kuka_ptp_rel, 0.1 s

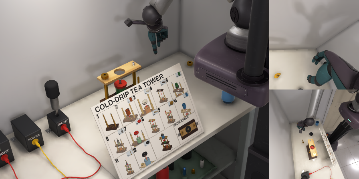R joints 27 66 32 100 71 -53 -50, 552 -99 233, -7 -5 -100, 62 -78 -1, 46, tips 15 16 125, 24 77 125, 6 77 126, -10 40 66, -21 39 60. Torso joints 937. Base. Camera -546 1045 1170, 60 -55 -59, -70 -71 -5

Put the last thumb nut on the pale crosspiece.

PTP_REL {A1 2.14, A2 1.20, A3 -1.63, A4 -1.37, A5 -5.06, A6 3.89, A7 -1.67}
GRIP(46.1)
